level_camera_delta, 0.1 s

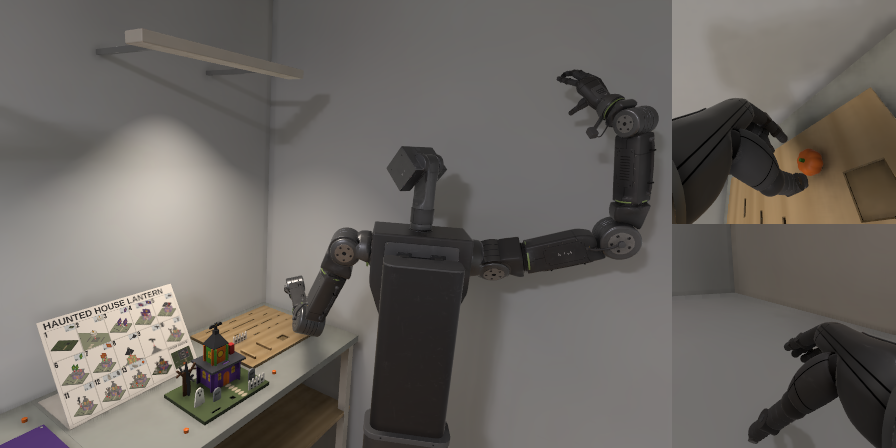R 622 -142 1184, -16 6 99, -45 -89 -2, 81, tips 13 -10 103, 18 89 104, 3 90 105, -11 90 102, -24 88 86. L -116 760 1665, -19 98 10, -32 4 -95, 26, tips 13 -12 105, 13 -66 105, 5 -37 63, -8 -34 56, -17 -33 50. Base. Camera 818, 1 21 98, 100 -6 0

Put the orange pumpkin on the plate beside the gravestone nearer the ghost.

R500500500i500500500m500500500r500500500l500500500 L500500500500499500499t500501500i500500500m500500500r500500500l500500500 B500500500
